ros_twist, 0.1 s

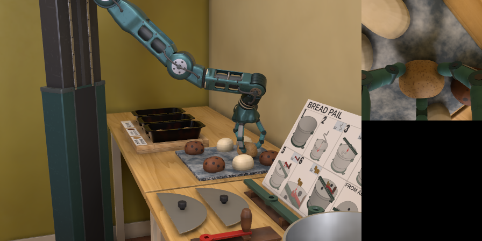R 495 233 56, 7 5 -100, 87 -49 4, 54, tips 0 -35 152, 30 18 152, -31 18 152. Base. Camera 1064 -1164 529, -51 83 -24, 86 52 -1

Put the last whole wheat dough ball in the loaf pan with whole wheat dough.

twist: {linear: {x: 0.002, y: 0.000, z: 0.100}, angular: {x: 0.00, y: 0.00, z: 0.00}}
gripper: {position: 0.039}
thumb: {thumb_x: 0.000, thumb_y: 0.000, thumb_z: 0.000}
index: {index_x: 0.000, index_y: 0.000, index_z: 0.000}
middle: {middle_x: 0.000, middle_y: 0.000, middle_z: 0.000}
cmd_vel: {linear: {x: 0.000, y: 0.000}, angular: {z: 0.00}}
